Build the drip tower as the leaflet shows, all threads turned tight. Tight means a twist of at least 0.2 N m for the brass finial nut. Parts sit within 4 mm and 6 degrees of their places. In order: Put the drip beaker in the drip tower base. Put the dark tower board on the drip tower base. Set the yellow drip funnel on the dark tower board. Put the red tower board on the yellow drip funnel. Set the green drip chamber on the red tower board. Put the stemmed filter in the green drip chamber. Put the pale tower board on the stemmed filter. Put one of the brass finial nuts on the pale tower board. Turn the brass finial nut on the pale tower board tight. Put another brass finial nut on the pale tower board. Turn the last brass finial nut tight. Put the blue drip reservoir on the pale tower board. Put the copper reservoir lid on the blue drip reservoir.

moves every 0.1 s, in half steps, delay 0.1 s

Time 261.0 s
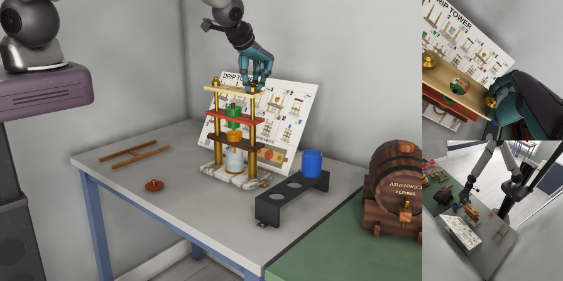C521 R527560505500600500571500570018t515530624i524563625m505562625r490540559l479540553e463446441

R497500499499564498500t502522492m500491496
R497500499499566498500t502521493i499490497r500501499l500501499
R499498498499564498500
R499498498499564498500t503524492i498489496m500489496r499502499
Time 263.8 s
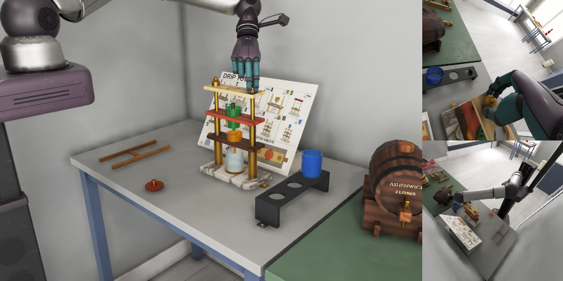C521 R527560505500600500488500401023t515528624i524566626m507566626r490543556l478542551e442484533

R498498497500446500500i500504500r500498506l501498505
R498500497500412500500t500498500i499502500m500502500r500500505l500499504
R498498497500386500500r500500503l501498504
R498498497500370500500r500500502l501498503
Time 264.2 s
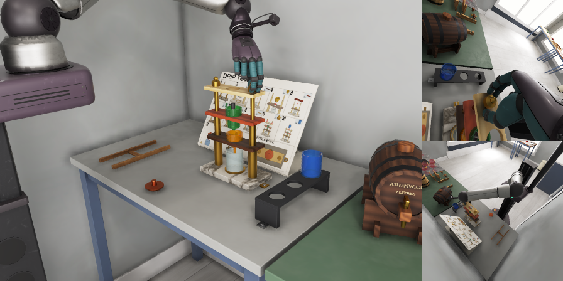C521 R527560505500600500523500403031t515524624i524570626m507570626r490541561l478540555e436479534

R498500497499362498500r500500502l501499503
R500502496499366498500r500500502
R498502494499376498500r500500502
R498500497500388500500r500500502l500500502
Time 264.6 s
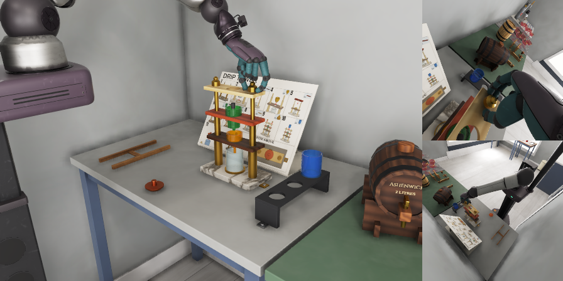C521 R527560505499600500585501448031t515524624i523570625m507570625r490541564l479539558e429461527

R497500499502406499500
R498500504502420499500i501499500r500499501
R499500503502432499500r500499501
R498500501500436500500i501499500m499500500
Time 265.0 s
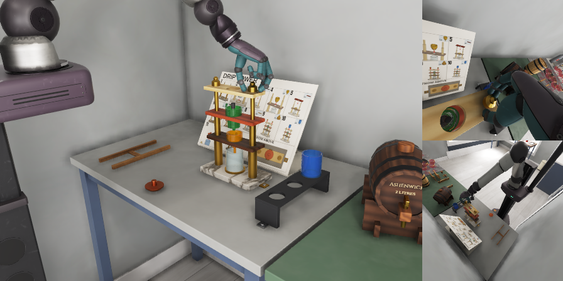C521 R527560505500600499600500501031t515524624i523570625m507570625r490540565l479539560e441442502

R497500499501436502500
R496500498501436502500
R498500497503438501500
R499500498503438501500
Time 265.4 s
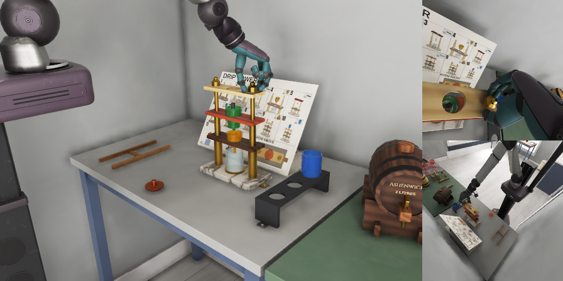C521 R527560505500600499592500538031t515524624i524569625m506570625r490540566l479539560e452437476

R499500498501436502500
R499500498501428502500e556570318
R500498496501430502500
R500498496503452501500i500501500
